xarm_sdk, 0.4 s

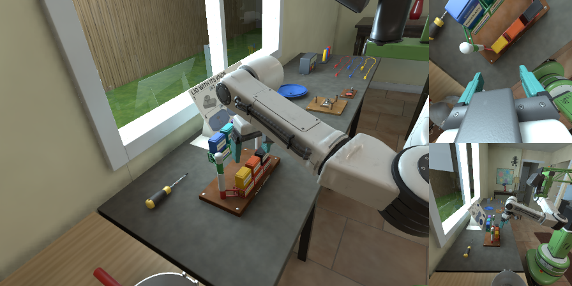R 675 257 224, 19 -9 -98, -42 -91 0, 80. Base. Camera 342 707 622, 61 -58 -54, -73 -67 -10
arm.set_servo_cartesian([674.6, 257.4, 223.7, 179.9, -12.1, -25.0])
arm.set_gripper_position(728)
base.move(0.0, 0.0, 0.0)

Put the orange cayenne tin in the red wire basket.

arm.set_servo_cartesian([642.7, 262.2, 233.2, 179.9, -12.1, -25.1])
base.move(0.0, 0.1, 0.0)
